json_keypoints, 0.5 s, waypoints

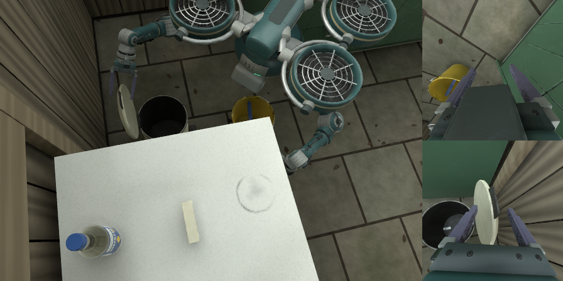R 504 -395 601, 68 19 -71, 48 -84 24, 70. L 386 310 421, 10 -12 -99, 99 -7 11, 80. Camera 813 163 1726, -29 -12 -95, -54 84 6
{"right": {"points": [422.0, -417.8, 686.1, 482.3, -357.4, 590.6, 525.6, -433.1, 612.3]}, "left": {"points": [373.6, 324.4, 539.6, 435.2, 307.0, 426.5, 336.0, 313.5, 415.6]}}

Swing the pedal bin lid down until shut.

{"right": {"points": [346.2, -365.1, 675.2, 403.8, -306.3, 580.3, 451.1, -356.7, 606.6]}, "left": {"points": [372.8, 324.6, 539.3, 434.3, 307.1, 426.1, 335.1, 313.7, 415.3]}}
